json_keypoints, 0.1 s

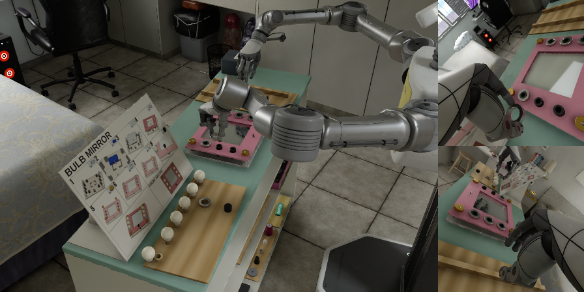R 696 -251 947, 6 16 -98, 30 94 17, 36, tips 14 25 134, 26 77 136, 6 76 135, -11 44 71. L 670 180 956, 0 1 -100, -83 56 0, 21, tips 14 -22 134, 16 -71 135, 7 -47 73, -11 -45 65. Base. Camera 243 1255 1740, 29 -76 -59, -93 -36 -1
{"right": {"points": [688.4, -270.1, 1065.3, 687.4, -276.9, 942.3, 704.0, -224.3, 952.0], "thumb": [14.3, 24.6, 133.6], "index": [25.6, 77.1, 135.9], "middle": [6.5, 76.5, 134.9], "ring": [-10.9, 43.8, 71.0]}, "left": {"points": [669.7, 179.0, 1075.9, 652.8, 191.4, 955.9, 686.8, 168.2, 955.8], "thumb": [13.8, -21.8, 134.3], "index": [16.5, -71.0, 135.4], "middle": [7.1, -47.3, 73.3], "ring": [-10.6, -44.9, 64.8]}, "base": [0.0, 0.0, 0.000]}

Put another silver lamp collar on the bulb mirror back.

{"right": {"points": [688.5, -270.1, 1065.3, 687.3, -277.2, 942.2, 704.1, -224.1, 952.0], "thumb": [14.4, 23.9, 133.9], "middle": [6.5, 77.3, 135.6], "ring": [-10.7, 43.6, 70.8]}, "left": {"points": [675.2, 140.7, 1054.0, 665.6, 149.8, 934.0, 684.6, 131.7, 934.0], "thumb": [13.7, -27.1, 133.0], "index": [16.3, -66.6, 134.4], "middle": [7.0, -47.3, 73.4], "ring": [-10.6, -44.9, 64.7]}, "base": [-0.1, 0.0, 0.000]}
